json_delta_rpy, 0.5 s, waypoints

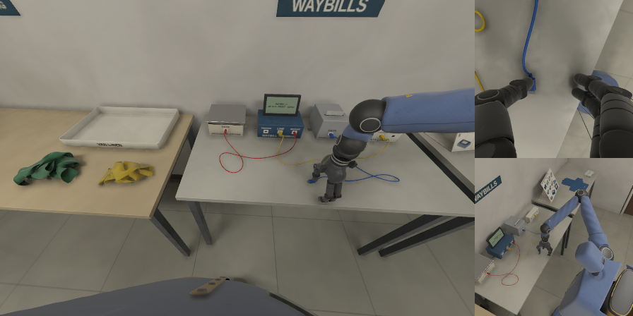R 596 -243 27, 3 0 -100, -95 -32 -3, 74, tips 0 -50 177, 15 46 178, -15 47 178. Base. Camera 133 12 638, 66 16 -73, 22 -97 0

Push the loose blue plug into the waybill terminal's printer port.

{"arm": {"position": {"x": -16.3, "y": 1.3, "z": 4.8}, "rotation": {"roll": 0.9, "pitch": -1.7, "yaw": -10.9}, "grip": 0.46, "thumb": {"thumb_x": 0.0, "thumb_y": 3.7, "thumb_z": -0.1}, "index": {"index_x": 0.0, "index_y": -0.1, "index_z": 0.1}, "middle": {"middle_x": 0.0, "middle_y": -0.1, "middle_z": 0.1}}, "base": {"forward": 0.1, "left": 0.1, "turn_left": 0.0}}
